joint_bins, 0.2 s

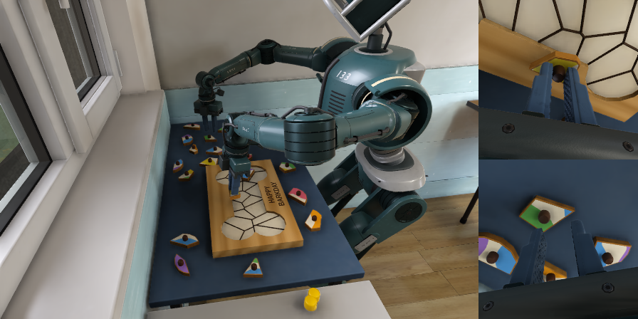R joints 91 42 -103 77 -85 78 -33, 543 -266 64, -2 2 -100, -92 39 2, 28. L joints 106 42 -117 113 88 -71 90, 436 177 90, 11 4 -99, -35 94 0, 14. Torso joints 310. Base. Camera 397 887 656, 2 -84 -55, -100 0 -4

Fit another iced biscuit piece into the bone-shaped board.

123 128 127 120 127 124 119 65 126 132 126 136 121 132 135 25 128 128 128 128
